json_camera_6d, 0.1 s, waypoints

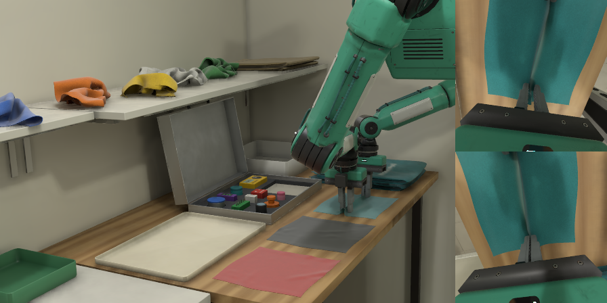R 430 130 1993, 1 99 14, -85 -7 52, 2. L 344 163 1856, 7 96 27, 85 8 -51, 12. Base. Camera 585, -4 -98 -21
{"right": {"position": [0.430, 0.130, 1.993], "rotation": [-0.529, 0.125, -0.840, -0.849, -0.070, 0.524], "gripper": 0.002}, "left": {"position": [0.344, 0.163, 1.856], "rotation": [0.514, -0.270, 0.814, 0.854, 0.079, -0.513], "gripper": 0.012}, "base": [0.000, 0.000, 0.000]}

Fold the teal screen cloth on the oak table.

{"right": {"position": [0.431, 0.133, 1.994], "rotation": [-0.530, 0.131, -0.838, -0.848, -0.069, 0.525], "gripper": 0.000}, "left": {"position": [0.344, 0.163, 1.857], "rotation": [0.513, -0.274, 0.814, 0.855, 0.082, -0.512], "gripper": 0.006}, "base": [0.000, 0.000, 0.000]}
